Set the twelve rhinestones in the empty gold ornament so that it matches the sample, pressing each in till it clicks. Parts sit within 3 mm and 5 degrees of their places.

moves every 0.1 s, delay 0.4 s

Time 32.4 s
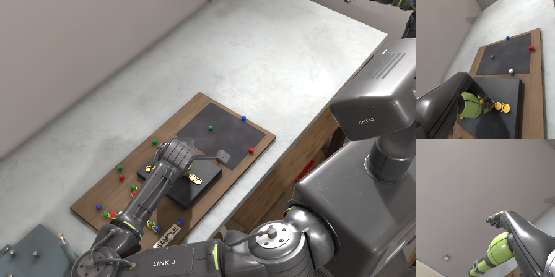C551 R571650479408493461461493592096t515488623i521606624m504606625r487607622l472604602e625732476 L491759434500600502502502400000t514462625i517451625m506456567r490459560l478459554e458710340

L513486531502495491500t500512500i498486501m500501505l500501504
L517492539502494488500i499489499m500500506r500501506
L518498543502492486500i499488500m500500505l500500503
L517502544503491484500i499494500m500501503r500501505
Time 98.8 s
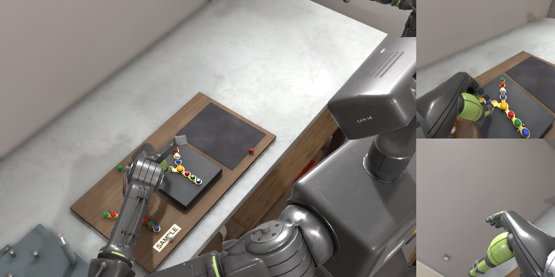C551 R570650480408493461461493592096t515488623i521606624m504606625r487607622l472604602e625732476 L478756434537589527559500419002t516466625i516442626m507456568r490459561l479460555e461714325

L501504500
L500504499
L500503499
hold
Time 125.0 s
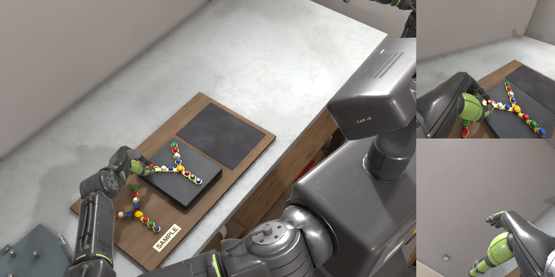C551 R570650480408493461461493592096t515488623i521606624m504606625r487607622l472604602e625732476 L467757434560574529544500410001t516466624i516442626m507456568r490459561l479460555e459709324

L501504500
L500504499
L500503499
L501501499
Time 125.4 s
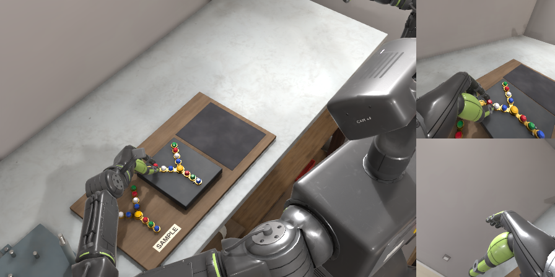C551 R570650480408493461461493592096t515488623i521606624m504606625r487607622l472604602e625732476 L470759436560574529544500410001t516466624i516442626m507456568r490459561l479460555e459711325

hold
hold
hold
Lt500498499i500503499
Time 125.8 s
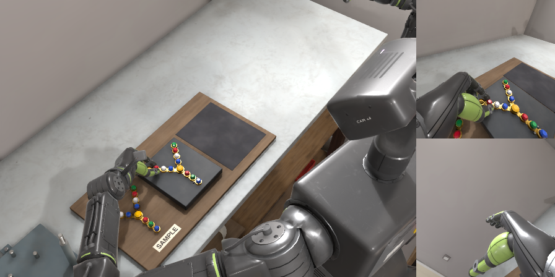C551 R570650480408493461461493592096t515488623i521606624m504606625r487607622l472604602e625732476 L470762436560574529544500410001t516466624i516442626m507456568r490459561l479460555e459712326

Lt500501500i500501500
Lt500502500i500498500
Lt500504500i500496500
Li500496500
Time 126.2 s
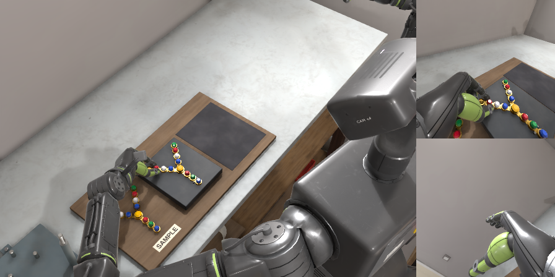C551 R570650480408493461461493592096t515488623i521606624m504606625r487607622l472604602e625732476 L470762436560574529544500410001t516466624i516442626m507456568r490459561l479460555e459712326

Lt500502500i499496500
Lt499500500m500500502r500500502l500500502
L500499500m500501503r500501503
L502496500499500504500m500501504
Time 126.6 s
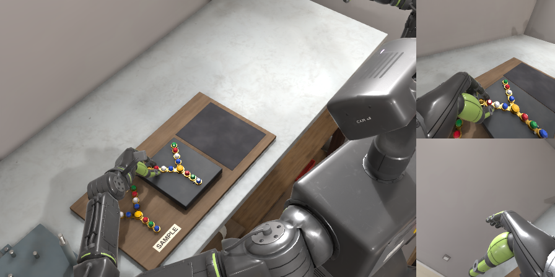C551 R570650480408493461461493592096t515488623i521606624m504606625r487607622l472604602e625732476 L470762436560574529544500410006t516469624i516440626m507456568r490459561l479460555e459712326

L504490500495500511500r500501503l500500502
L505487501492500515500t500495500i501507499m499499503l501501503e493479507
L504489501492500516500r500500502
L504493501492500516500
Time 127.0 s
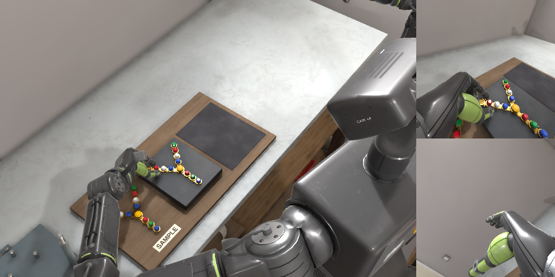C551 R570650480408493461461493592096t515488623i521606624m504606625r487607622l472604602e625732476 L470762436560575529544500410008t515470624i515437626m507457570r490459563l478460557e459712326

L503496501492500516500t500496500i501504500m500500501
L503498501493500516500t500496500i500503500
L503498501493500516500t500496500i500504500
L504499500492500515500t500496500i500504500
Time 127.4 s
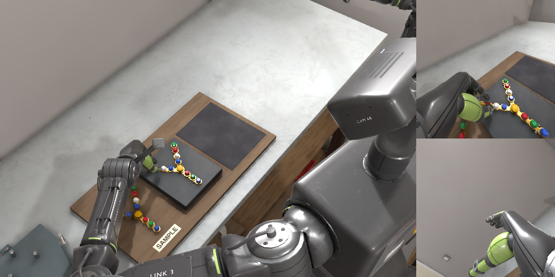C551 R570650480408493461461493592096t515488623i521606624m504606625r487607622l472604602e625732476 L471758436541589520544500410001t515466624i516443625m506456574r490460566l479461560e457705328

L504499501492500515500t499496500i500504500
L503501501493500514500t499496500
L502504500495500510500t500496499i501505499m500500499r500500499l500500499
L502507499497500506500t501491497i502509497m500500497r500500497l500500497
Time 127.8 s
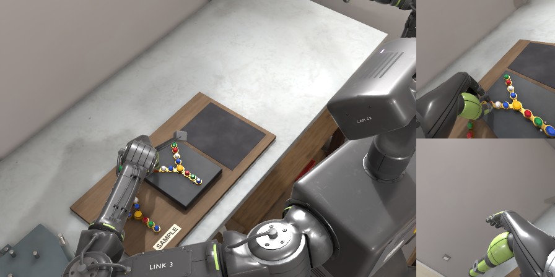C551 R570650480408493461461493592096t515488623i521606624m504606625r487607622l472604602e625732476 L471758437519598510544500410000t515462624i516446625m506456574r490460566l479461560e456704334

L501512499i502509497
L500515498m500500497r500500497
Lm500500497r500500497l501500498
Lm500500497r500500497l501499498
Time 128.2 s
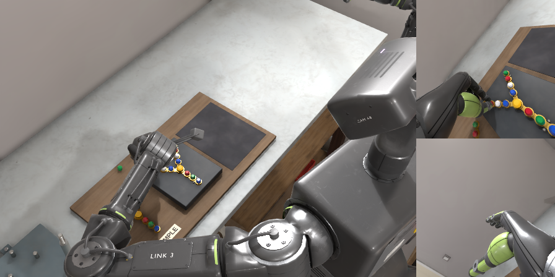C551 R570650480408493461461493592096t515488623i521606624m504606625r487607622l472604602e625732476 L471759437501600501544500410000t515460625i517448626m506456574r490460566l479461559e456704341

Lm500500497r500500497l500500498
Lm500500497r500500497l500500498
L500507498
L500496498m500500497r500499498l500499498
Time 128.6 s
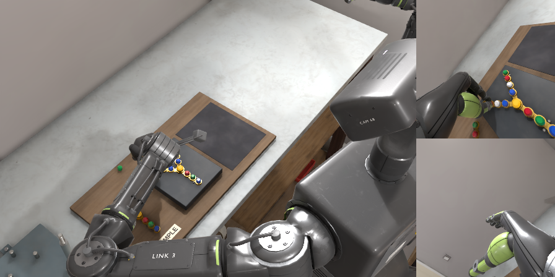C551 R571649479408493461461493592096t515488623i521606624m504606625r487607622l472604602e625732476 L471759437499600501544502410000t515459624i517449626m506456570r490460562l479461556e456704342

L494490498500503496500t501493498i501507498m500500499r500499500l500499499
L481488497503508490500t500501499i499499499m500500503r500500503l500500502e497486482
L469491497504511486500t500509500i498488501m500500506l500501506e498488480
L460495498505511485500t500511500i498487501m500500506r499500507
L457502500506511485500i498486501m500500506r499499504
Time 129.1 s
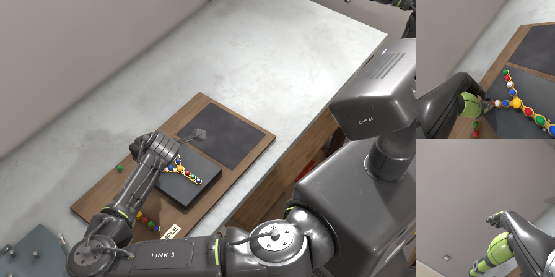C551 R570650480408493461461493592096t515488623i521606624m504606625r487607622l472604602e625732476 L471758437499600500544500410000t515459624i517449626m506456566r491460559l479460553e456704342

L458508502506511485500i498490499r500499503
L467511504505511485500i499496499r500500501l501500501
L481513505505511485500i500499499
L492511504505509489500
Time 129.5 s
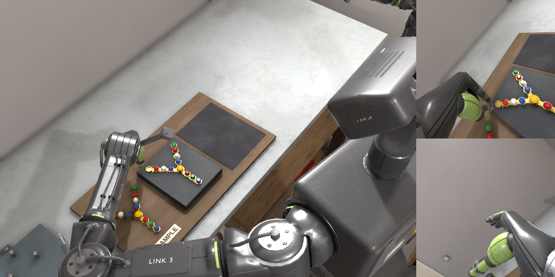C551 R570649479408493461461493592096t515488623i521606624m504606625r487607622l472604602e625732476 L460756437518598503531497405001t515466624i516443627m506456571r490460562l478461558e455700336

hold
hold
L501498499500500500500
L500499499
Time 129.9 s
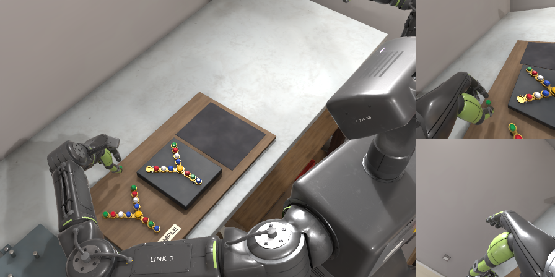C551 R570650480408493461461493592096t515488623i521606624m504606625r487607622l472604602e625732476 L446760438541591505514499401010t515471624i515435626m506456575r490460566l479461559e457707343

hold
hold
L501504502
L501508505
